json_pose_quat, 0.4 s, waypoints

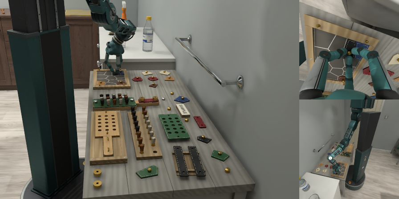R -22 400 34, 0 0 -100, 91 42 0, 15, tips 0 -15 152, 14 8 152, -14 8 152. Base. Camera 821 -853 576, -40 81 -43, 89 46 5
{"arm": {"position": [-0.022, 0.400, 0.034], "rotation": [0.000, -0.538, -0.843, 0.001], "gripper": 0.015, "thumb": [0.000, -0.015, 0.152], "index": [0.014, 0.008, 0.152], "middle": [-0.014, 0.008, 0.152]}, "base": [0.000, 0.000, 0.000]}

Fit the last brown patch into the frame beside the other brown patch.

{"arm": {"position": [-0.016, 0.400, 0.063], "rotation": [0.001, -0.556, -0.831, 0.000], "gripper": 0.033, "thumb": [0.000, -0.024, 0.152], "index": [0.021, 0.012, 0.152], "middle": [-0.022, 0.012, 0.152]}, "base": [0.000, 0.000, -0.001]}
